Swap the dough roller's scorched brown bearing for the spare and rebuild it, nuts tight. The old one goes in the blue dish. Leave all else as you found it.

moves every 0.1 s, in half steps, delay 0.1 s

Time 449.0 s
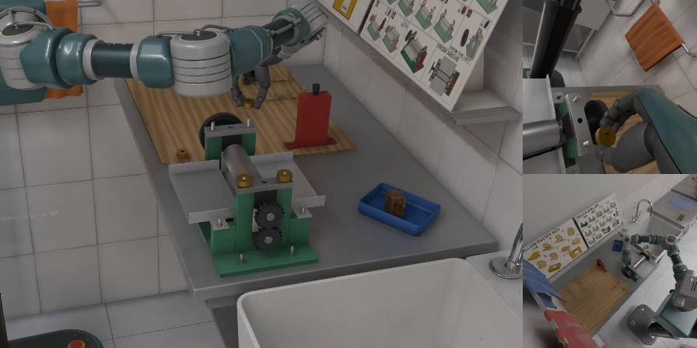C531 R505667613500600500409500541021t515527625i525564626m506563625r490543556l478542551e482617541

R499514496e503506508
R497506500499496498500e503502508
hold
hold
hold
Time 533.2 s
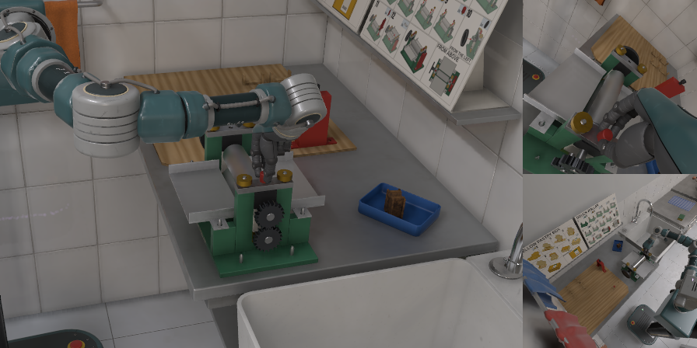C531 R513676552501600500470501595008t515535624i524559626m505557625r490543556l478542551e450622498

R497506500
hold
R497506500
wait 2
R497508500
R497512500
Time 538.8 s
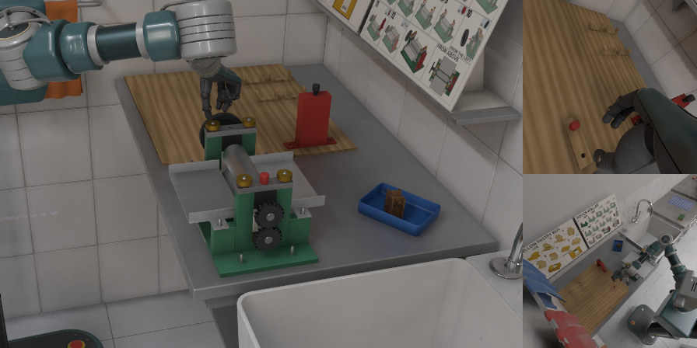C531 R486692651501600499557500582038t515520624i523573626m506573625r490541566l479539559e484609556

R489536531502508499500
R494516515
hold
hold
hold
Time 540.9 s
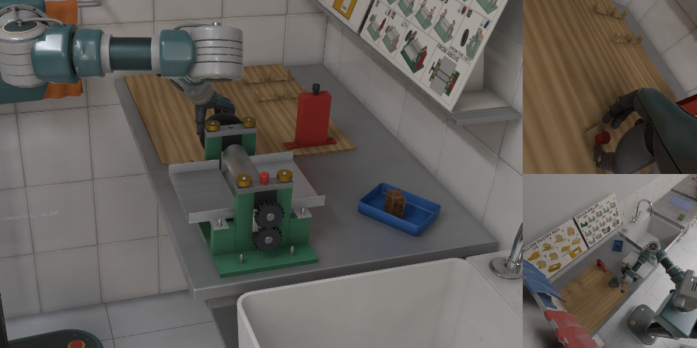C531 R484712659501600500563500578038t515520624i523573626m506573625r490541566l479539559e487624569

hold
hold
Rt500503500i500496500m500498500
R497500502t500505500i500494500m500495500
Rt500505500i500494500
Rt500505500i500494500m500495500
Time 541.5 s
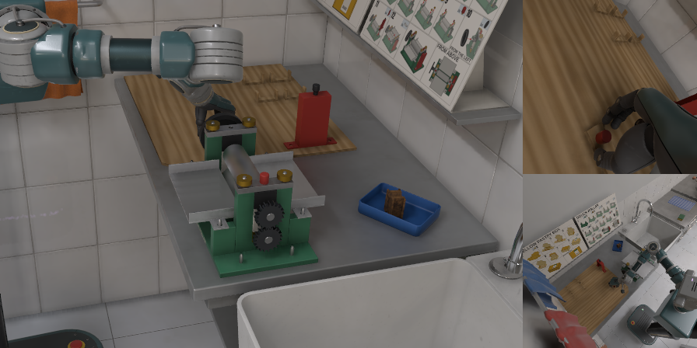C531 R485712659501600500563499578033t515523624i523570626m506571625r490541566l479539559e487625569

R496498501t500504500i500494500m500495500
Rt500504500i500494500m500495500
Rt500504500i500494500m500495500
Rt500505500i500494500m500495500
R498500501t500505500i500493499m500495500
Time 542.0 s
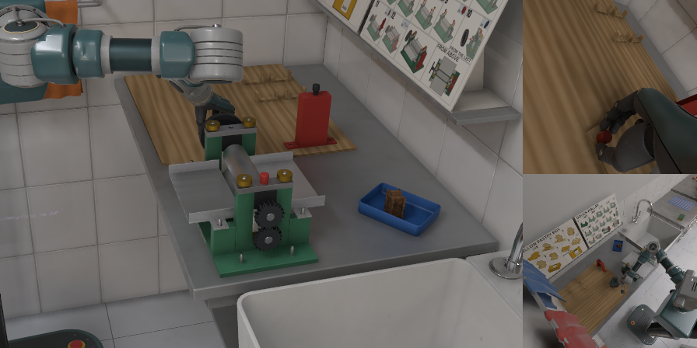C531 R484712659501600500563499578018t515529625i523561626m506563625r490541566l479539559e487625569

Rt499500500m500495500
Ri500499499m500495500
Rt500500499m500495500
Rm500495500
Rt501510498i499495499m500498499r500500499
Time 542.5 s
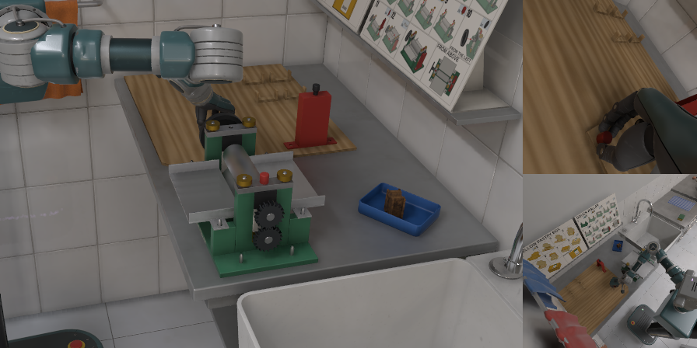C531 R485712659501600500563499578012t514529625i524557625m506557626r490541566l479539559e487625569

Rt502516496i498492498m500496497r500500497l500500497
Rt502519495i498491497m500494496l501500497
R498498501t502517495r500500497
R498486501i498490496m499492496r500500497l501501498
R498474501l501500498
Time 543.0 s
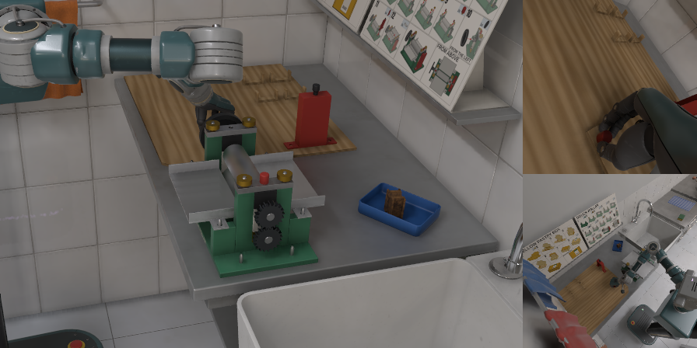C531 R484712659501600500563499578009t515532624i524557626m507556625r491541563l479539557e487625569

R497466500t501516495r499500497l500500498
R496466501t501517495r499500497l500500498
R497476502
Rr500501497l500501498
hold
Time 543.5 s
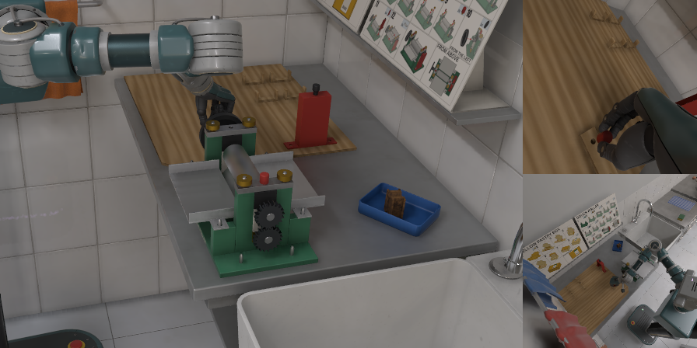C531 R484705659501600500563499578009t514532624i524556625m506556625r490540559l479540554e487620567

hold
R500486487500492500500r500501499l500501499
R504466472500484500500
R509442453500474500500t502518494i498490496m500492496r500501499l500501499e486440433
R511428439500466500500r500501499e473418422
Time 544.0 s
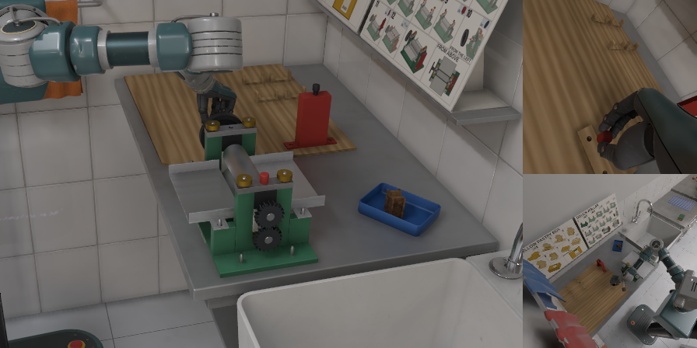C531 R485702657501600500558499581009t514532624i524556625m506556625r490542557l478541552e486617563

R514418431498462501500t502519493i498489496m500491495e464422409
R515412428498460501500t503522493i498488496m500490495e458438401
R516414429500460500500t503523492e457460402
R516416432500460500500i497488495m499489494e461500401
R514420433500460500500t503522492e466530405
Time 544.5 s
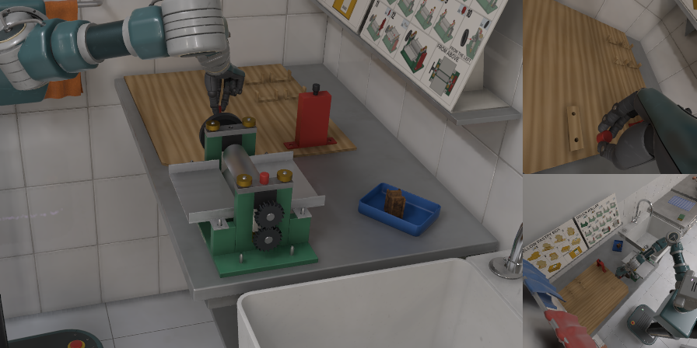C531 R489682639502600500529500596008t514533624i525556626m507556625r490543556l478542551e477601540

R514426431500460503500e469538418
R515450428498458501500e473538432
R513478429498458501500e478542446
R513498429498458501500e481540456
R514504431498460501500e483534465
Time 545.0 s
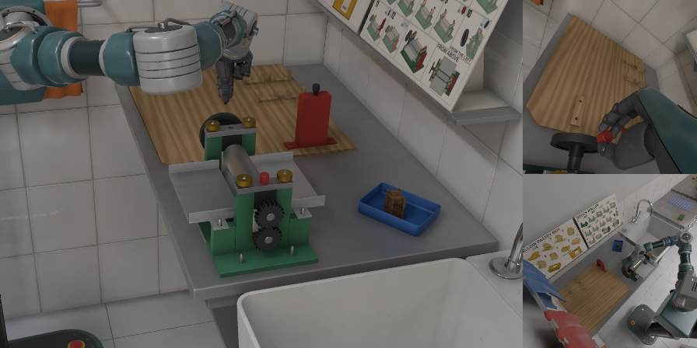C531 R493667621502600500494500600008t514533624i524556626m505556625r490543556l478542551e469609520

R513510445498468501500e489528476
R508518461498478501500e493522485
R501516482500488500500e497514492
Re499504498
hold
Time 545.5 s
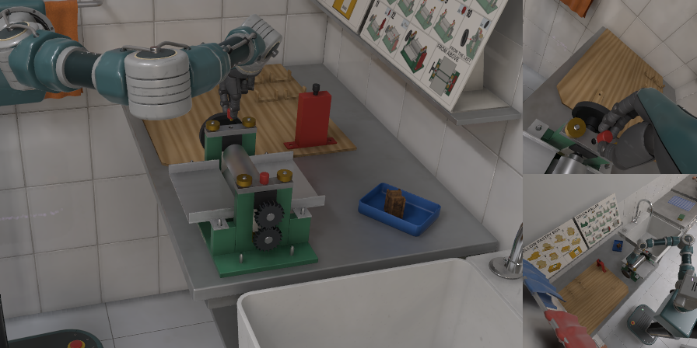C531 R496670608501600500470500595008t514533624i524556626m505556625r490543556l478542551e467615515

hold
R498512501
R500522503498500501500
R498526504
R498518504
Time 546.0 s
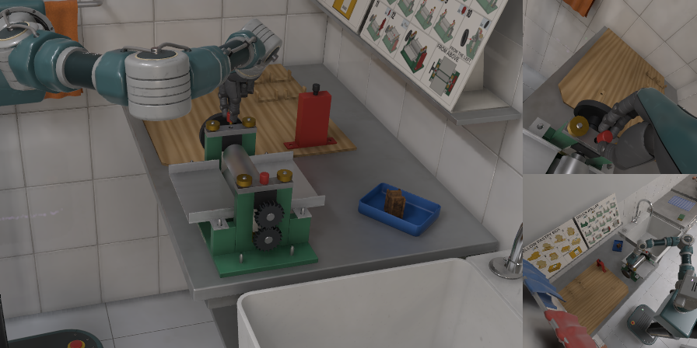C531 R496673608501600500470500595008t514533624i524556626m505556625r490543556l478542551e467616515

R496510501
hold
hold
hold
R498504501
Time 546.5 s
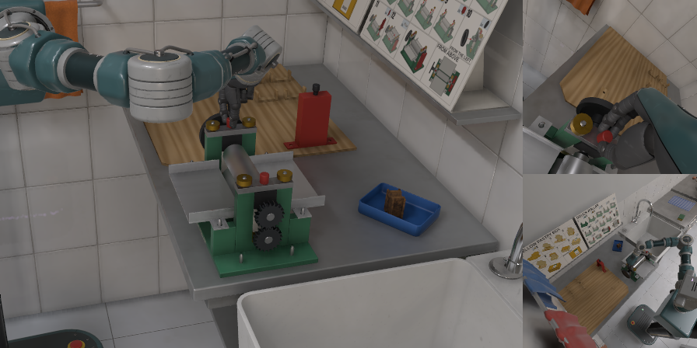C531 R496675608500600500470500595008t514533624i524556626m505556625r490543556l478542551e467617516

R498510501i497487495
hold
hold
R497508502
R497512502
R498516501
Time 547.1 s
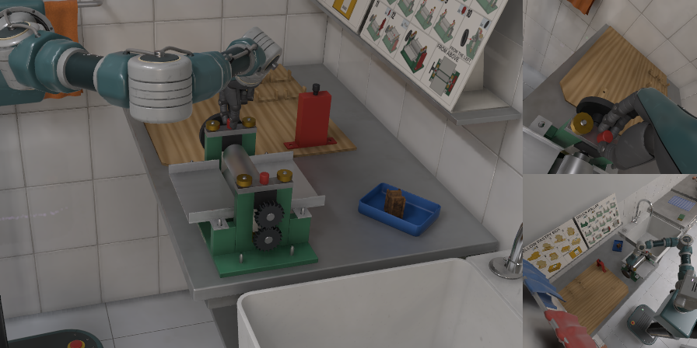C531 R496676608501600500470500595008t514533624i524556626m505556625r490543556l478542551e468617516

R497520500
R497520500
R497520500t503524492i497489496m500491496
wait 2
R497512500
R497506500
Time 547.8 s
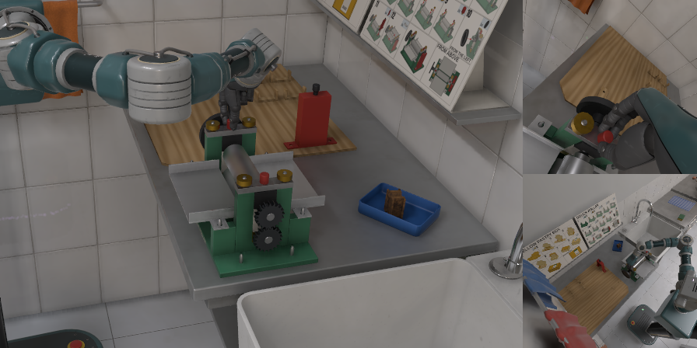C531 R496677608501600501470500595008t514532624i523556626m505555624r490543556l478542551e468617516

R498498501
R497492502
R497492502
hold
hold
